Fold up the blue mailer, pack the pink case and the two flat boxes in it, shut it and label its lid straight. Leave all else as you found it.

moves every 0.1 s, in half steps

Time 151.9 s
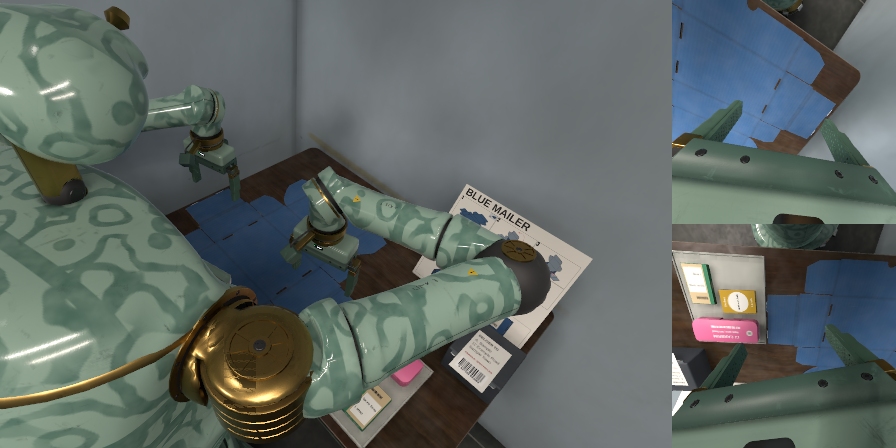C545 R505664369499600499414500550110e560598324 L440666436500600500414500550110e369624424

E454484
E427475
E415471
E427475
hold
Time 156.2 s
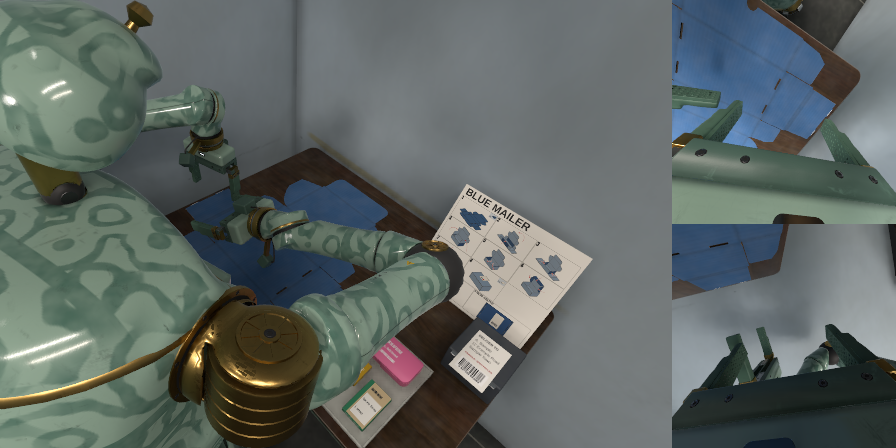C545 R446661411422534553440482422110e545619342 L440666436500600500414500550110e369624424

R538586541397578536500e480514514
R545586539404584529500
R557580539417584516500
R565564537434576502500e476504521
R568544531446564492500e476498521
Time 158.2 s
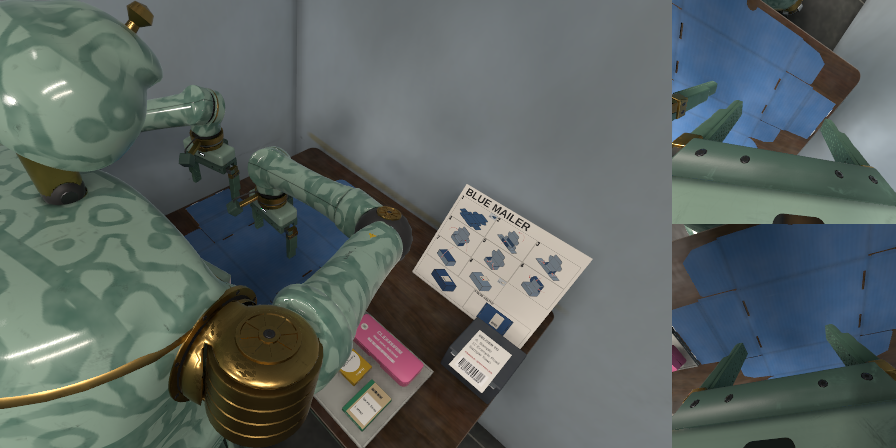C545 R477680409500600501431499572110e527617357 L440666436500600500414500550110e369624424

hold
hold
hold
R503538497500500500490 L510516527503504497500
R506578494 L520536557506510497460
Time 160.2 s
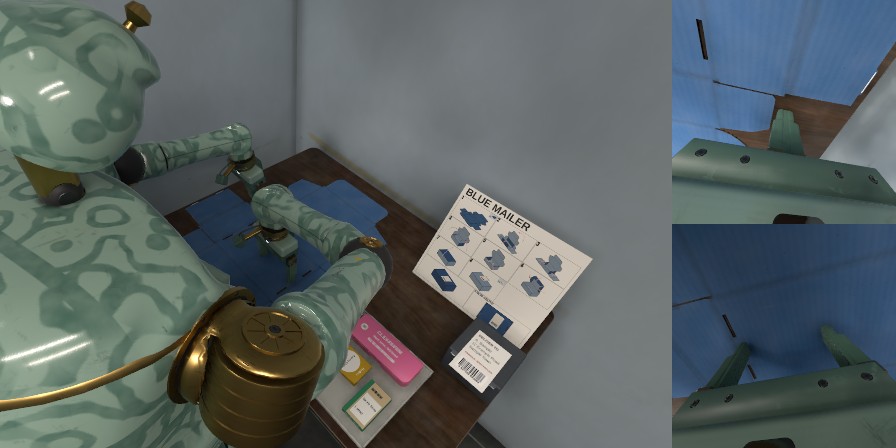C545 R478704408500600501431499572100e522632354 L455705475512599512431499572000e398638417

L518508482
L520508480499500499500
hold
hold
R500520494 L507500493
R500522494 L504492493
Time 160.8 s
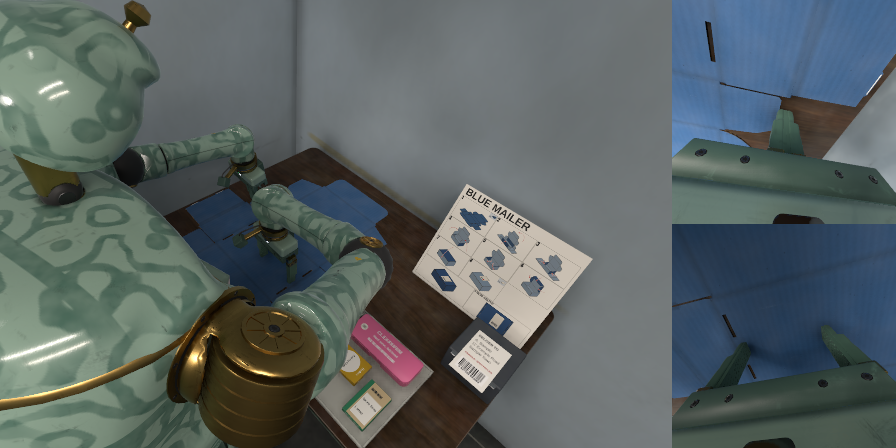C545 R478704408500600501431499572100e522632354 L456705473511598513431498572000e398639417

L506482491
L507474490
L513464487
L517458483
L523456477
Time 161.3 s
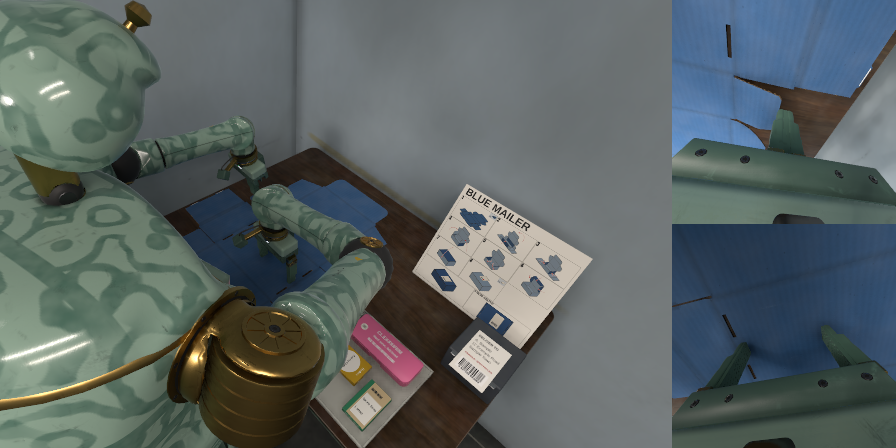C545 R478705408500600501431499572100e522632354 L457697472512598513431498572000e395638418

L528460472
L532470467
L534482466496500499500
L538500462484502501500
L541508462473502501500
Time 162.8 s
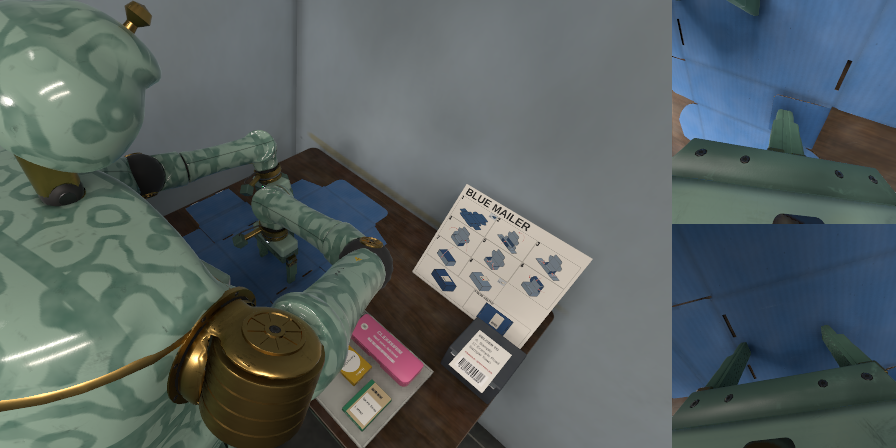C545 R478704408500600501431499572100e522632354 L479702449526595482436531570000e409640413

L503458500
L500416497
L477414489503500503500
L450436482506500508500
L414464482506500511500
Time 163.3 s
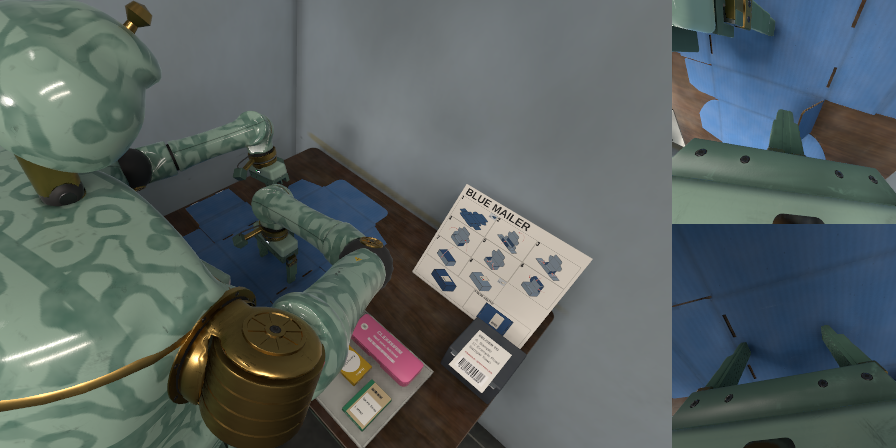C545 R478704408500600501431499572100e522632354 L474686447524596485435527571000e400639416

L384484486506500514500
L363500485507500516500
L357510479507500516500
L354518474507500516500
L356524472506500517500
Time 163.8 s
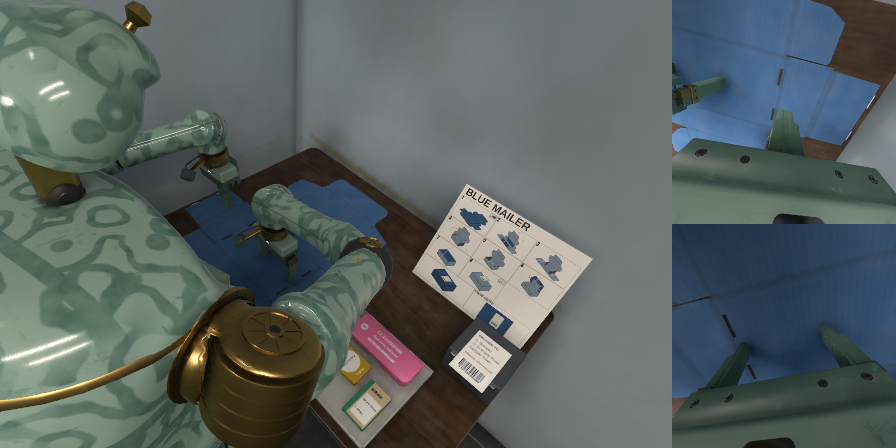C545 R478704408500600501431499572100e522632354 L441686442513599493432514572000e368640415

L364532472506500517500
L381540472507500516500
L416558479507500513500
L455572489506500511500
L483560497
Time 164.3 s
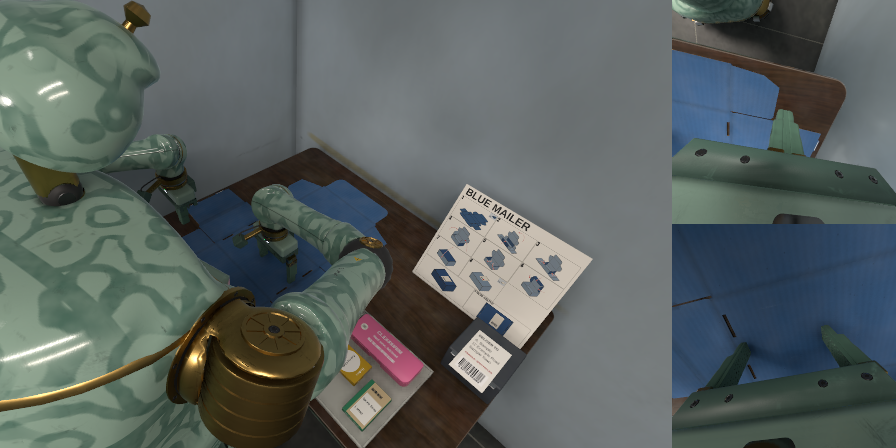C545 R478704408500600501431499572100e522632354 L415699437501600500431501572000e348639407

L494538500
L499524501
L504520499
L513512490
L517504483
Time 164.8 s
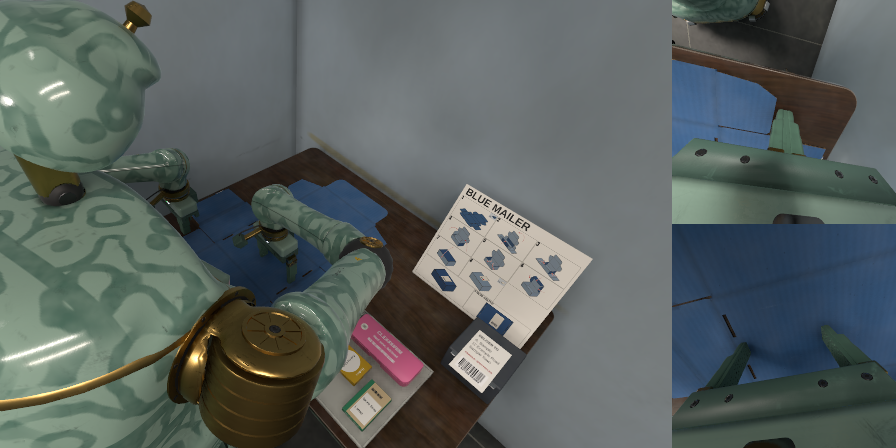C545 R478704408500600501431499572100e522632354 L415705436500600500431500572000e350642406

L514500486
hold
hold
L510504493
L510506493
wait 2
L508500494
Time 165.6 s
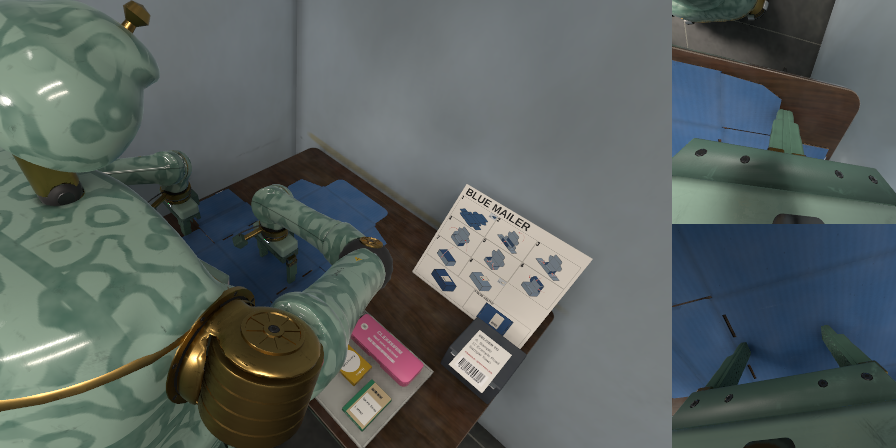C545 R478704408500600501431499572100e522632354 L416705435499600501431498572000e350643406

L508492497
L510482496
L511474494
L516464490
L520456486
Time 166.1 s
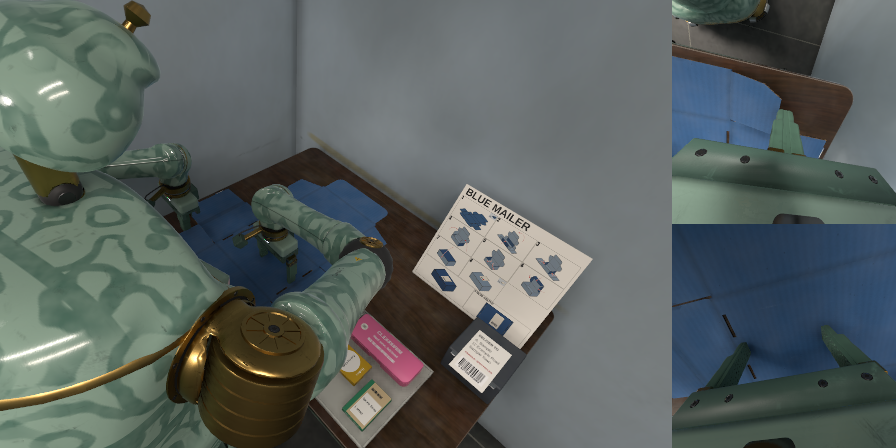C545 R478704408500600501431499572100e522632354 L417699434499600501431498572000e350640407

L525454480
L531458474
L535468470
L538482467
L542498463493500493500
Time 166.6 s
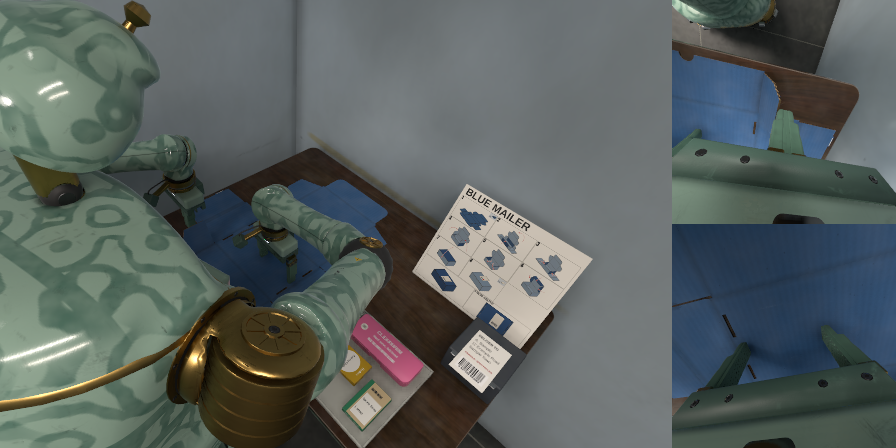C545 R478704408500600501431499572100e522632354 L424690427500600500431500572000e353638411

L541508462487500487500
L545508457483498483500e511526489
L548508455480498480500
L549518453479500479500
L542532457480500480500
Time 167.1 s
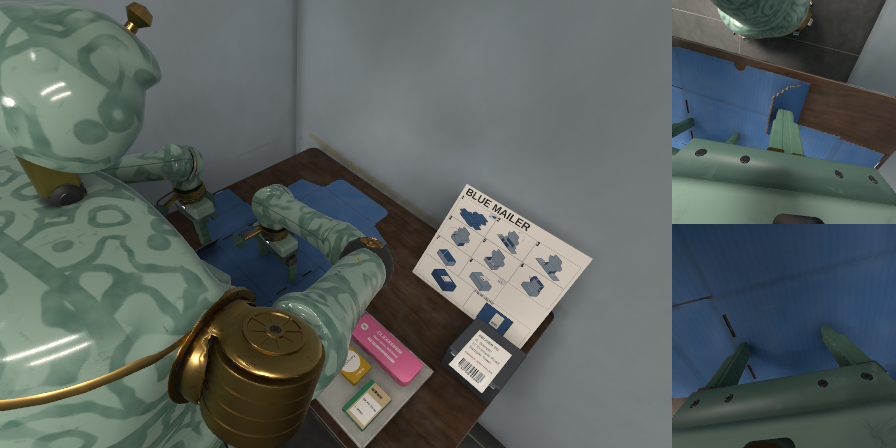C545 R478704408500600501431499572100e522632354 L436694415515598484432522570000e356644408

L532540467484500484500
L523540477490500490500
L511532489
R503516494 L504524496500500497500
R506484494500500497500 L500514500
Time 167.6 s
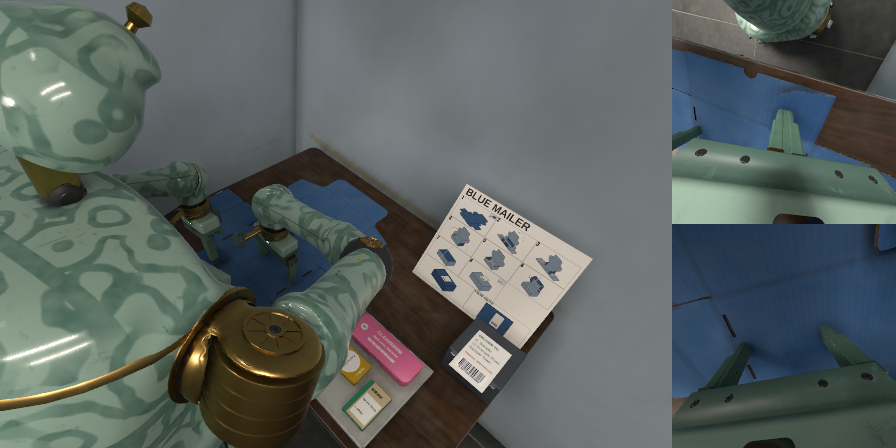C545 R478704408500600501431500572100e522632354 L440702411522595478434531569000e358650404

R520450491503500494460 L500500500500500500500
R561434490507500493460 L501456499
R605446483507502493460 L506420497
R634466478507502493460 L511428503
R647482477506500491460 L518458510500504500500e521490518
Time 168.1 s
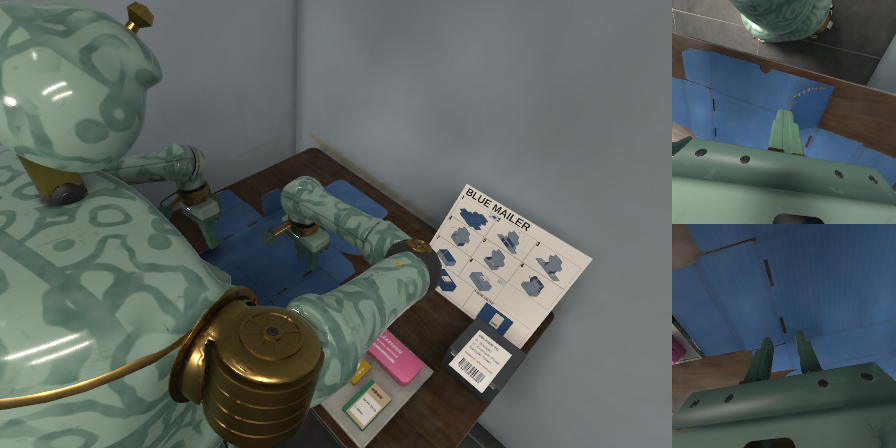C545 R500692403506600507431499572020e539624346 L441690412521595478434530569000e358645408

R646494475506500491469 L524480518503522500500
R634508478506500491500 L527486527510544499500
R596536483507500493500 L528492534513560499500
R555560490506500494500 L528496540514566497540
R523556494 L526502545516572496540
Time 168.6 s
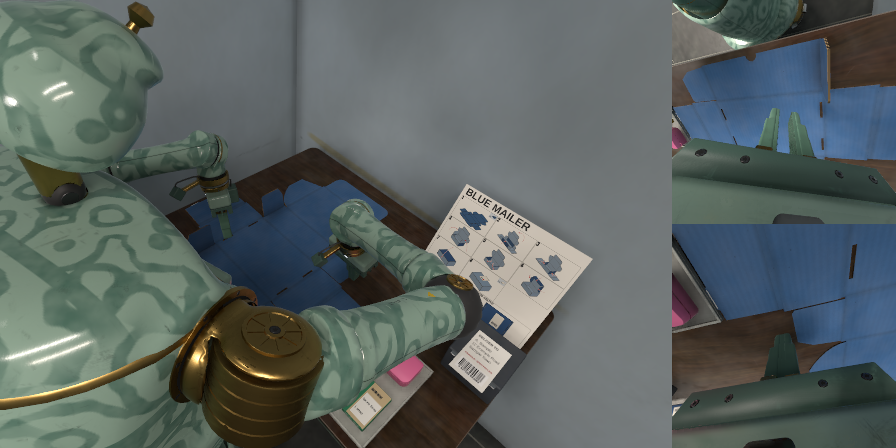C545 R526700399512599512431500572000e551625331 L449687420513597479473524593030e370644413

R506538497 L526506548517574497540e557506505
R499524499 L524512547518574499540
R496518501 L524516547518574496540
R487510510 L521522544517574497519
R482504518 L519526538517570497500
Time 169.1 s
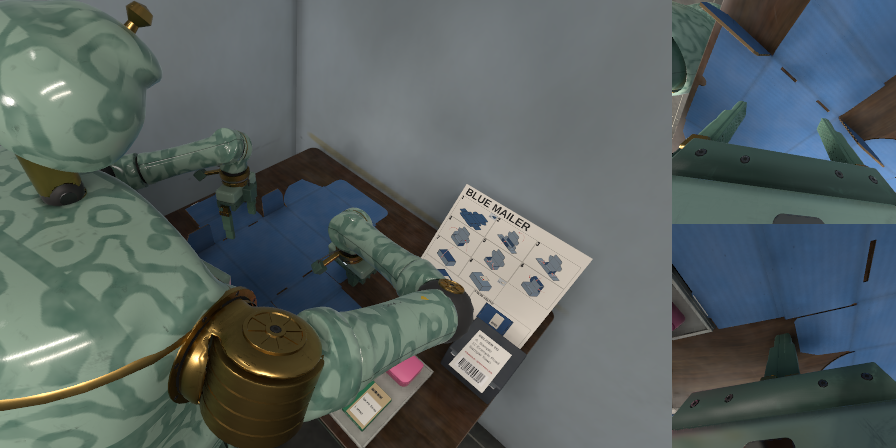C545 R525705400513598512431500572000e549629332 L455691432505599488539509592100e384646413

R483504517 L513534524517566497500
L506540514514558497500
R494504506 L501540507511544497500
L501534501507526499500e501522482
L500530500504512499500
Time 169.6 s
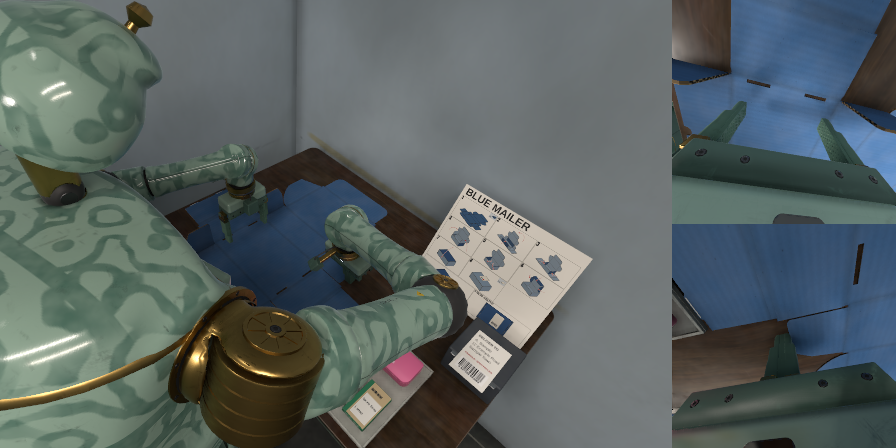C545 R524705401513599511431500572000e547629334 L457700434503600496572501570100e387650410

L499528499
L499522501
L500520500
L497518500
L494520500
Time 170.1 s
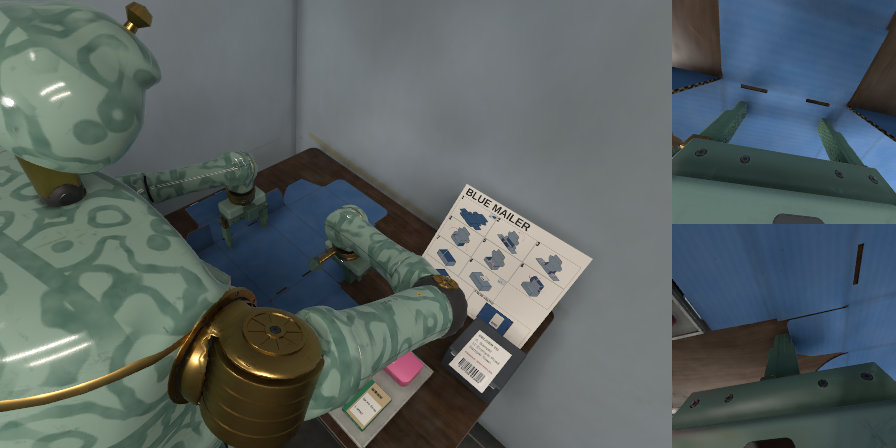C545 R524705402513598512431500572000e547629334 L457704434504600497572499569099e388652408

L493520499
hold
R497504503500500500500
hold
hold
R496502504
R494502506
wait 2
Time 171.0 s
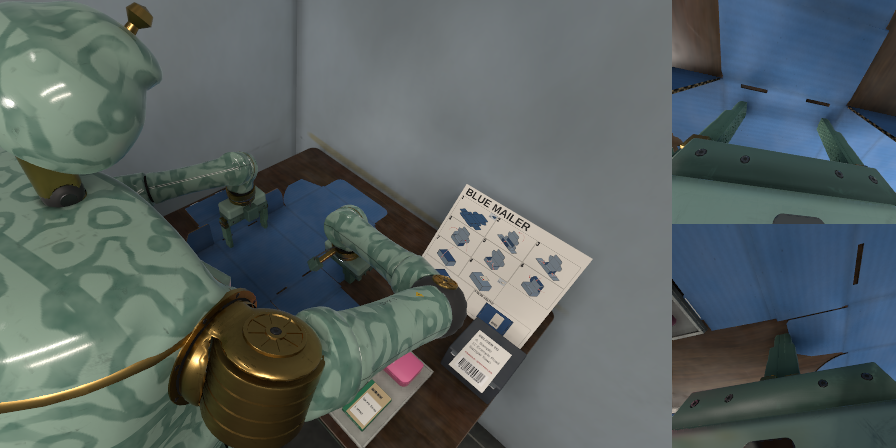C545 R524705402513598512431501572000e547629334 L457704434504600497572499569099e388652408

R496496504 L493522499
R494490503
R493482504 L493524499
R492474506
R487464510
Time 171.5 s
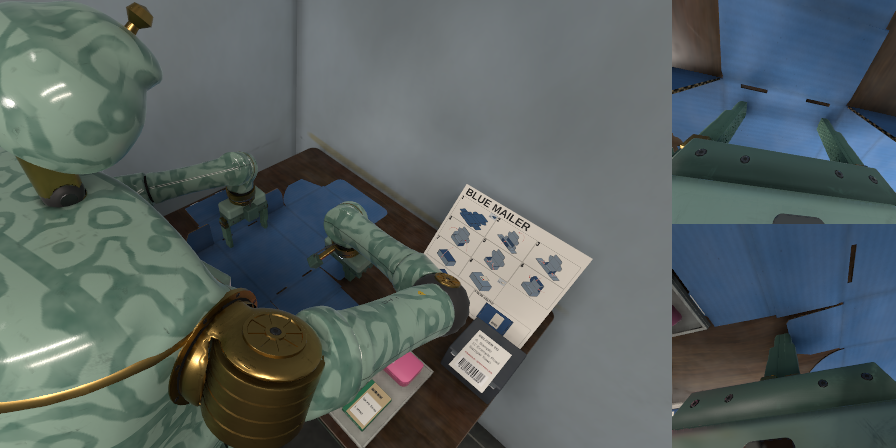C545 R523702402513598512431501572000e548628334 L457704434504600497572499569099e387652408

R483456514
R476452521
R472456528
R468468533
R466480534500500503500
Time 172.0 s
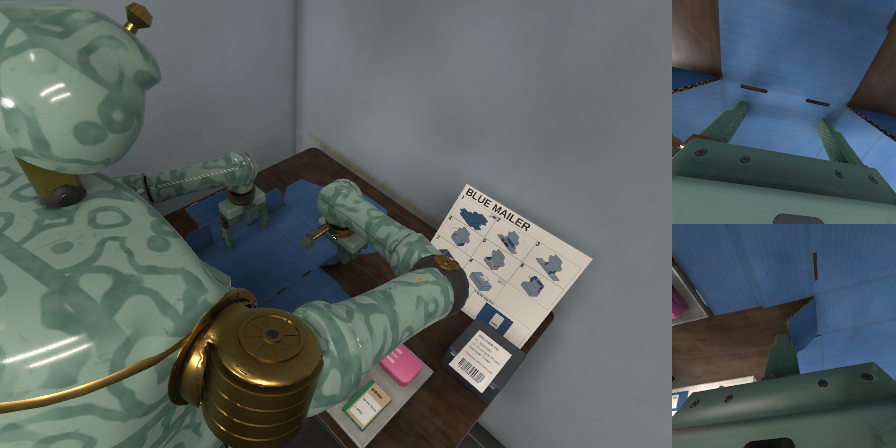C545 R518690406513598512431501572000e546622339 L457704434504600497572499569099e388652408

R462498538499498516500
R459508541497498525500
R456512544504498527500
R453510550514498523500
R453520550521498521500
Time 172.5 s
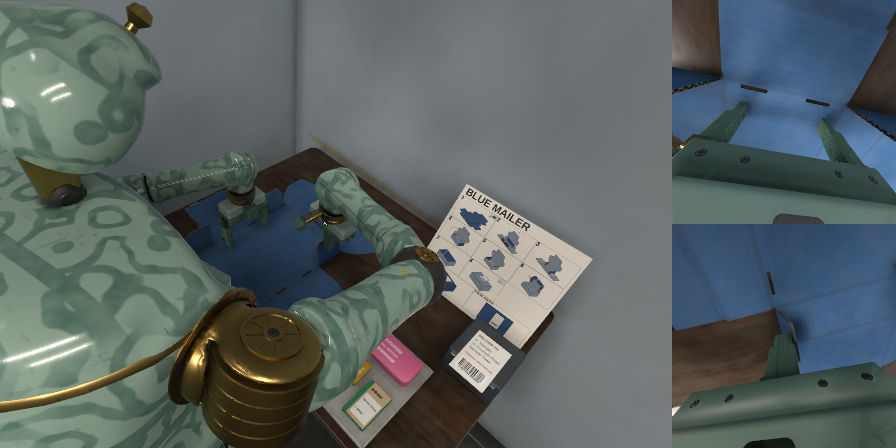C545 R508691417495599515431486571000e540626345 L457704434504600497572500569099e387653408

R456530547523498520500
R466540534516498516500
R476542524510498510500
R487534513
R496522504
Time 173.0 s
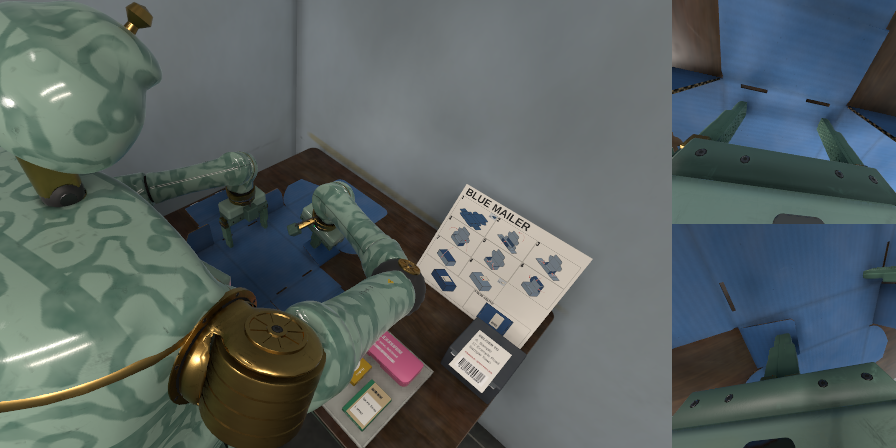C545 R500700425483595526433470567000e534634345 L457704434504600497572500569099e388653408

R500514500
R501502501
R499460504
R494418503e525456506
R486414483497500497500
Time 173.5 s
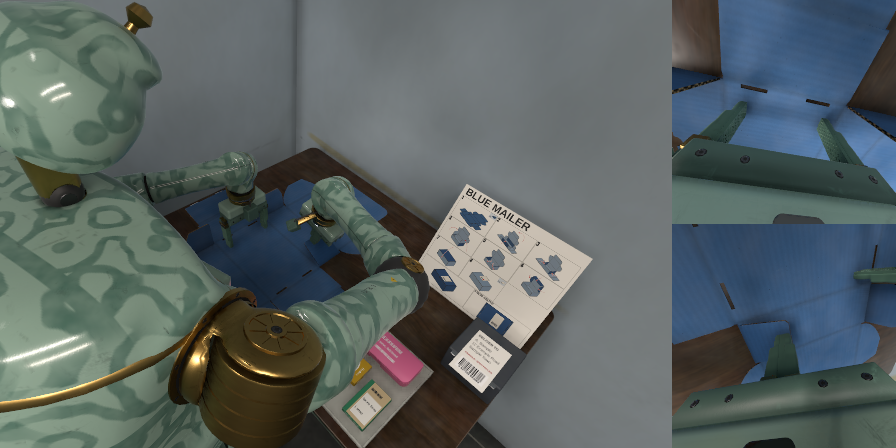C545 R500693425484595527433469567000e536630345 L456704434504600497572500569099e388652408

R479434453493500496500
R479464417489500494500
R484484388486500492500
R484502369483500492500
R478512360483502492500
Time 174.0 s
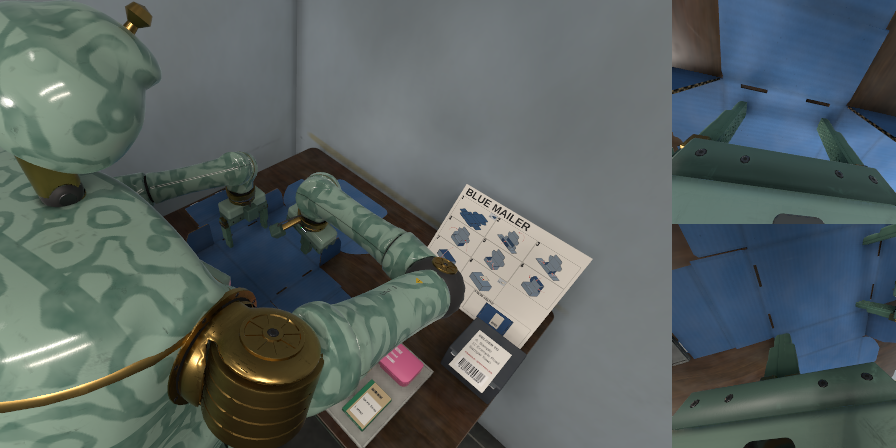C545 R495684402489598519431479569000e547624338 L456704434504600497572499569099e388652408

R473520357483502492500
R468524359482500490500
R468534367482500490500
R471544384483500492500
R479560419486500492500
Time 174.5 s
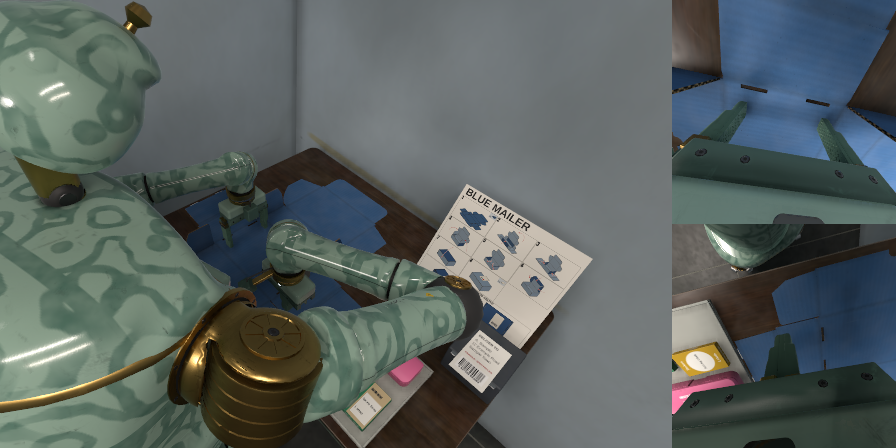C545 R487691367497600506431494572000e551626331 L456704434504600497572500569099e388652408

R487572456489500494500
R496560484492500497500
R500538494
R500524500
R497518503
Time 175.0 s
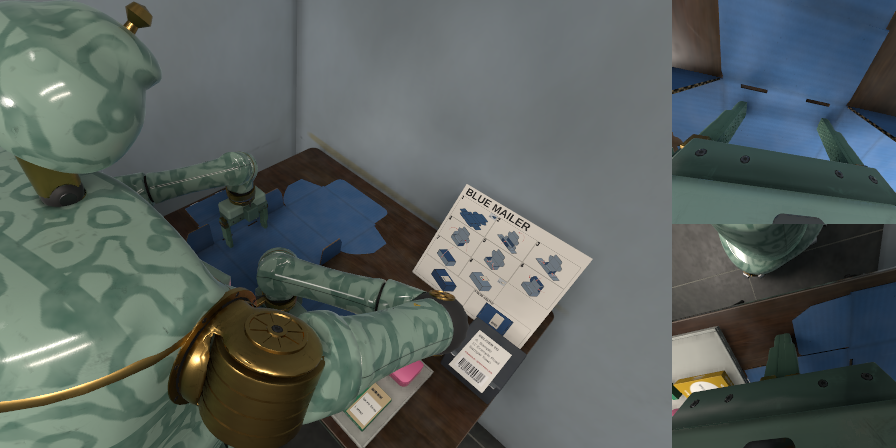C545 R485704361500600500431500572000e548633329 L456704434504600497572499569099e388652408

R490510513
R482506521
R483506520
hold
hold
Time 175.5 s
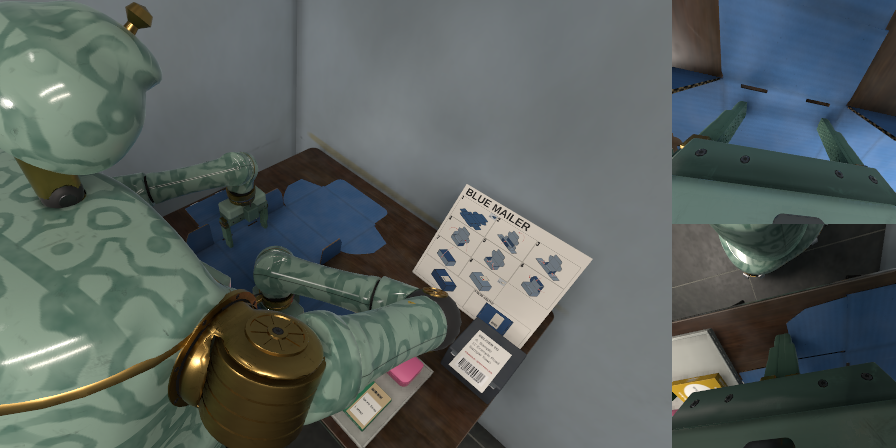C545 R484705363501600499430502572000e546634332 L456704434503600497572499569099e388652408

R494500509
R496492507
R497482508
R496472510
R492464514
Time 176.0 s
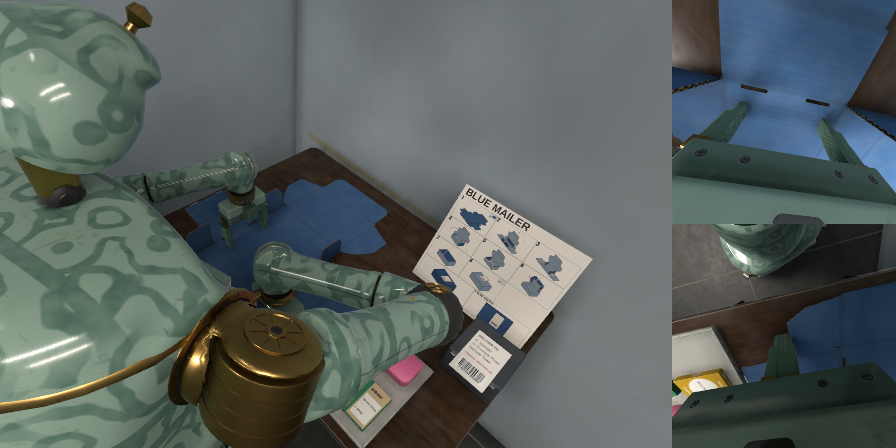C545 R483701363500600499431501572000e546632333 L456704435504600497572499569099e388652408

R486456520
R479452527
R475456531
R470466535
R468480538504500501500
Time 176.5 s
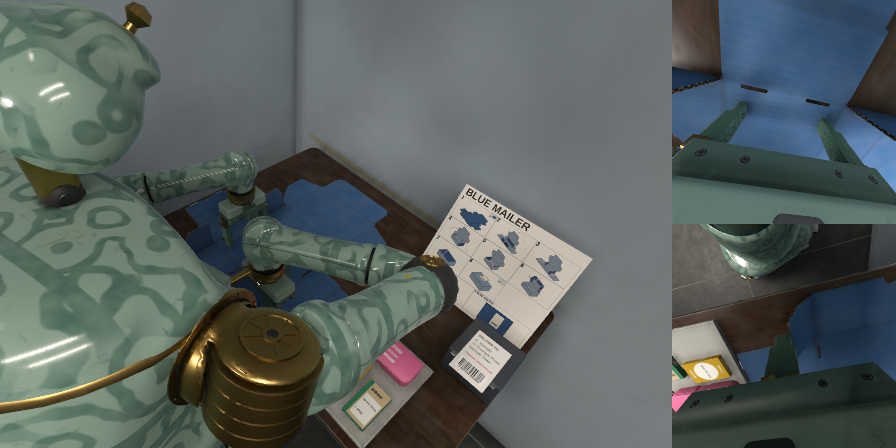C545 R478690369500600499430501572000e544625340 L456704435504600497572499569099e388652408

R465496541509500506500
R462506541511500511500
R458508545517500517500
R453510550520500520500
R452520548521500521500
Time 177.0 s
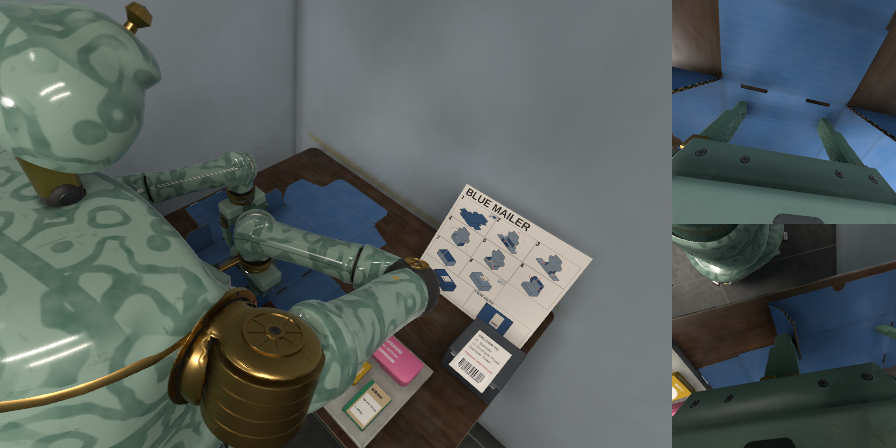C545 R467692380488599512432483571000e539630343 L456704435504600497572500569099e388652408

R456532544520500520500
R466540534516500516500
R477540526510500510500
R489532514506500506500
R496524504
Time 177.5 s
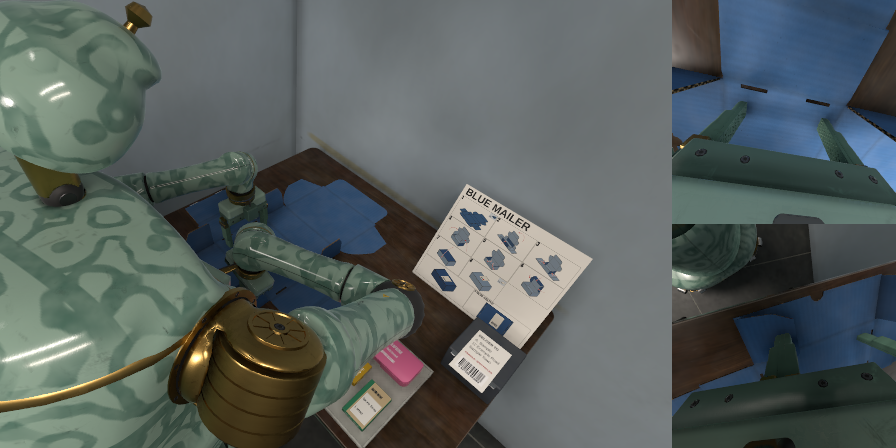C545 R461700387479595522434469569000e534640339 L456704435504600497572499569099e388652408

R500516500
R497504497
R482472487
R462444470499500499500
R456452442487500487500
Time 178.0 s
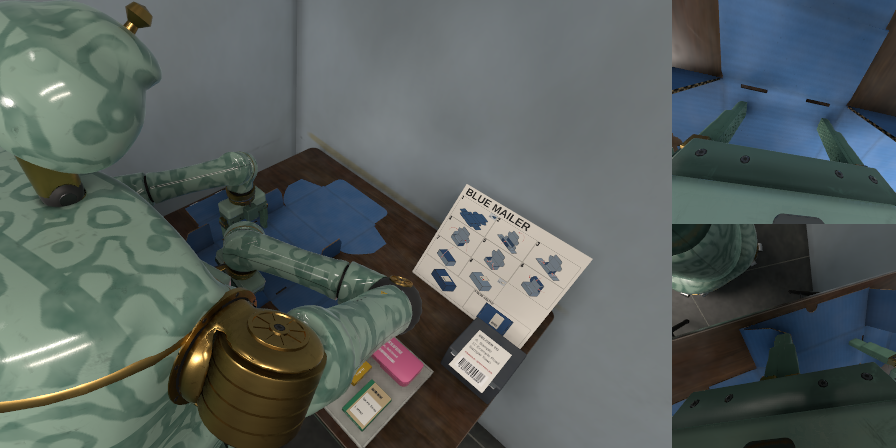C545 R456694382480596521434470569000e534640341 L456704435504600497572499569099e388652408

R469480421476500476500
R508500424470500470500
R544508442470500470500
R542506469480500480500
hold
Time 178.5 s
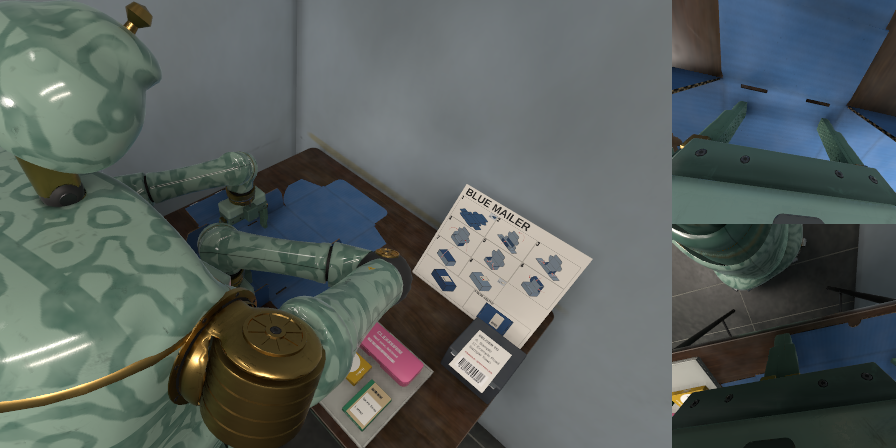C545 R460694367500600501431499572000e529633349 L456704435504600497572499569099e388652408

hold
hold
hold
hold
R501502504
hold
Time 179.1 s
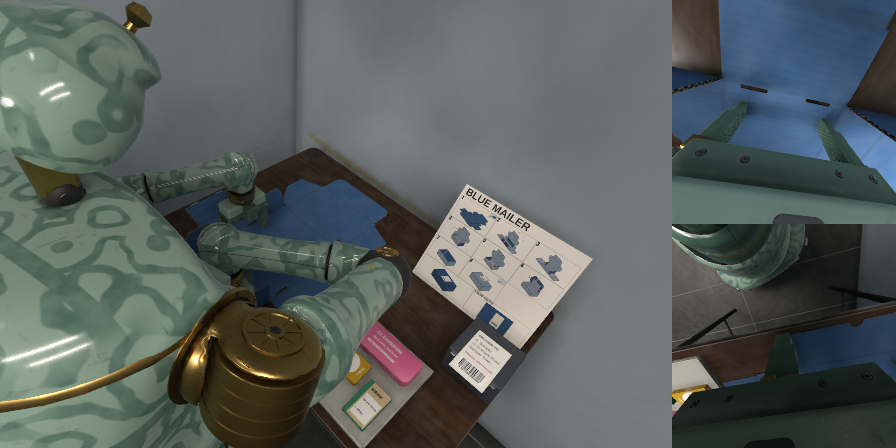C545 R460694367500600501431499572000e529632349 L456704435504600497572499569099e388652408

hold
hold
R509502508
R516500516
R518484521
R518470521
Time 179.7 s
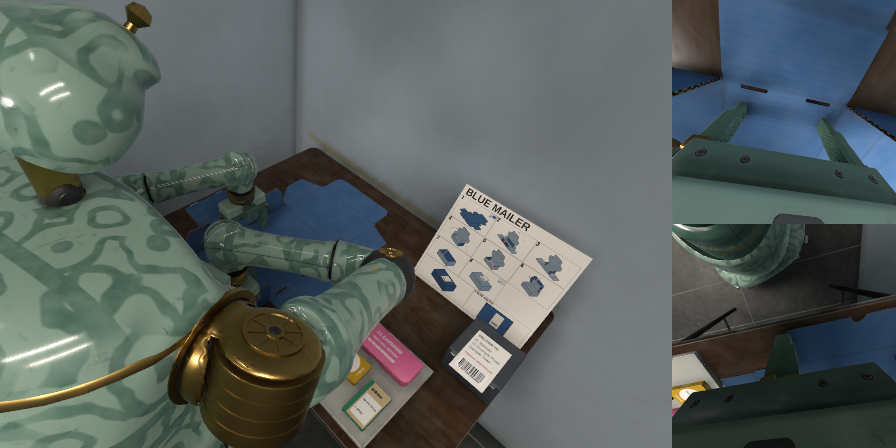C545 R462693370500600501431499572000e531631349 L456704435504600497572499569099e388652408

R523464525
R526466528499500499500
R528470531
R533474535
R537480537e520488491
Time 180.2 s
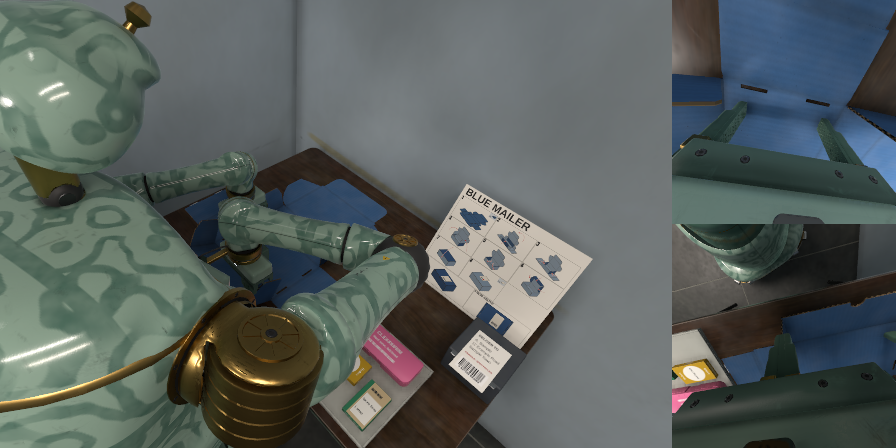C545 R468685376500600500431500572000e535624349 L456704435504600497572499570099e388652408

R531484534
R501484513
R472480494500498500500
R460488497501480499500
R468498513500462497500
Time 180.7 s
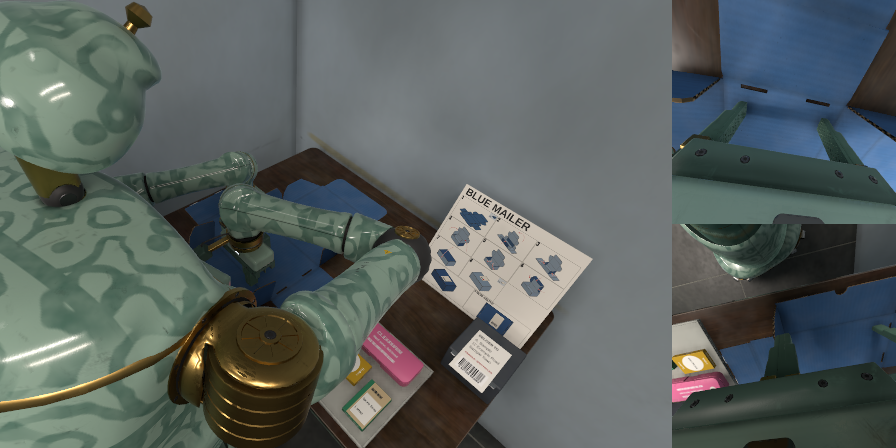C545 R467680378500600501427500568000e534621352 L456704435504600497572499570099e388652408

R469506526497446497500
R466508531497436497500e459520516
R466512534500430497500e456528513
R468518535500426497540e456530510
R473530535500420497540
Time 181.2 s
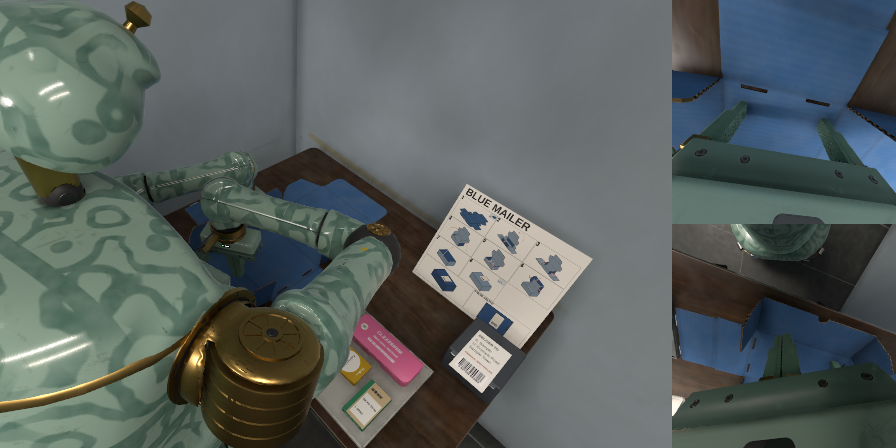C545 R459683386503600501401503517015e523626356 L456704435504600497572500570099e388652408

R480540534500418497540
R487548527500420497540
R494550520500422497540
R499550513500426497523
R501548507500434497500e489538483
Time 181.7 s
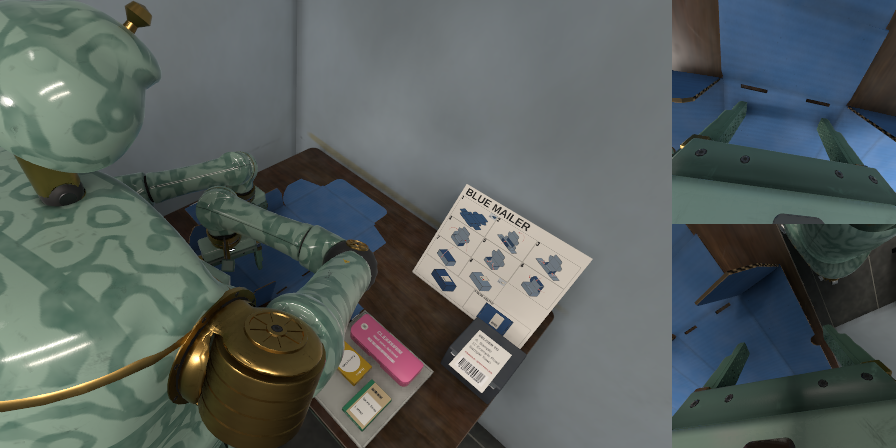C545 R456695392504600502415505448104e516636354 L456704435504600497572499570099e388652408

R501542504500456497500
R503536503501478499500
R500520503
R501508501500498500500
hold
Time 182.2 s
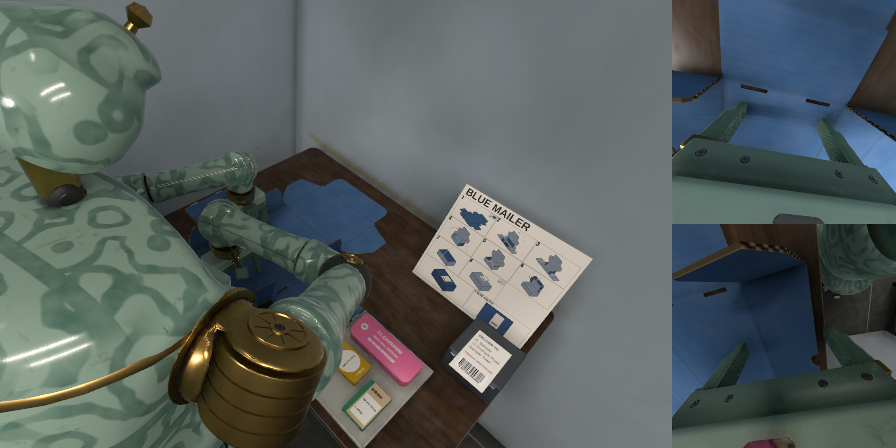C545 R456702392504600504428506431104e514641352 L456704435504600497572499570099e388652408

hold
R510504510
R520504517500498500500
R518492515
R513476513
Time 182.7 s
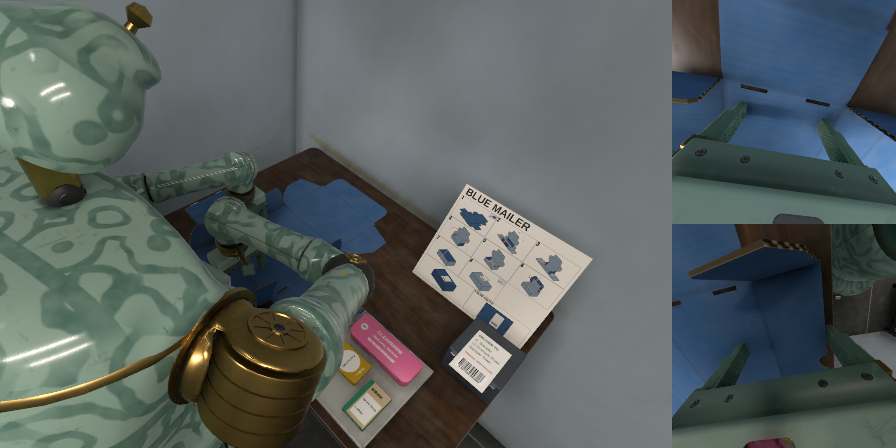C545 R459701394504600504429505430105e515640352 L456704435504600497572499570099e388652408

R516464516
R520458520
R526458528499500501500
R531462534
R538470541497502503500
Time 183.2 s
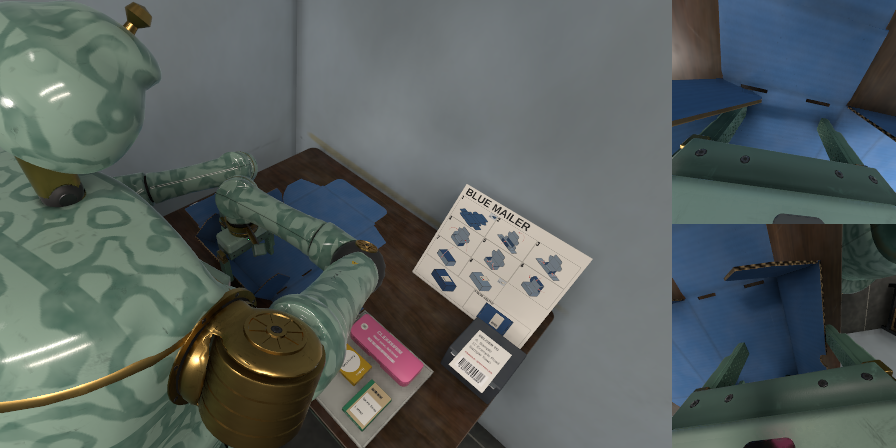C545 R464691400502600502429503430105e519634354 L456704435504600497572499570099e388652408

R543486542497502503500
R537526537499502501500
R528564528499500501500
R518570518
R513554513
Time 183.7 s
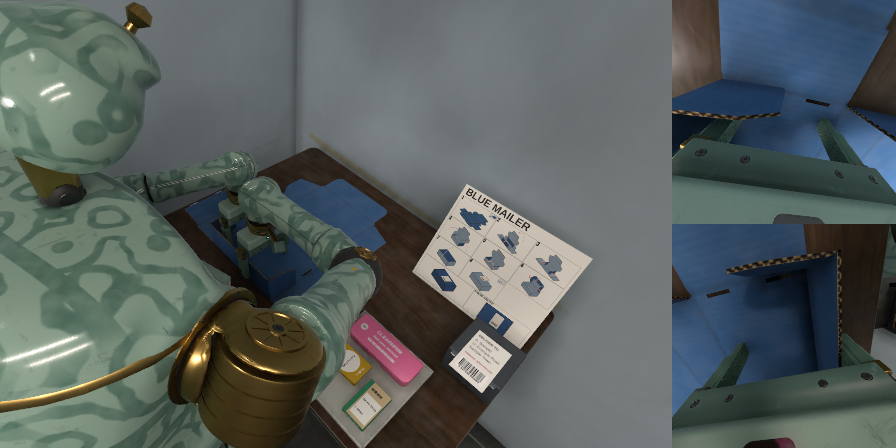C545 R471700406499600500429499430105e518637353 L456704435504600497572499570099e388652408

R507536507
R504526504
R504526501
R504526499
R504522499
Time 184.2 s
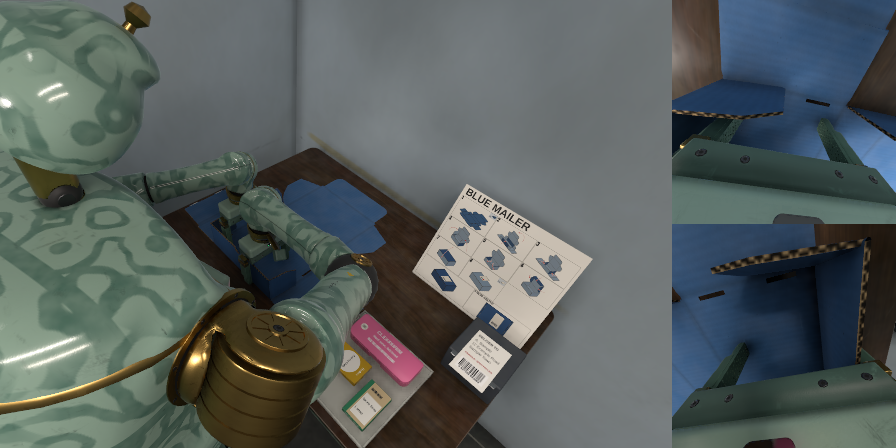C545 R472705407501600502428502430104e517639352 L456704435504600497572499570099e388652408

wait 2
L496516499
L497504500
L500488503
L507472510
L535462538
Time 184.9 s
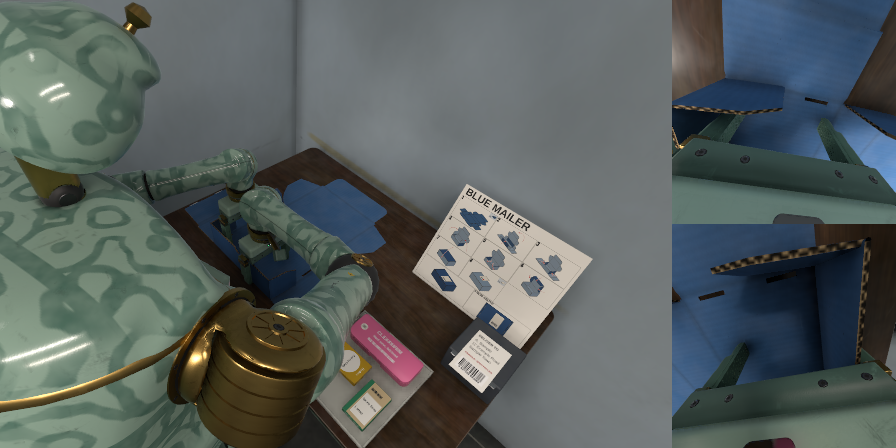C545 R472705407500600502428502430104e517640351 L457702435504600496572500569100e388651409

L562466568
L577480582
L574492582
L551498571506498503500
L521500558510498507500
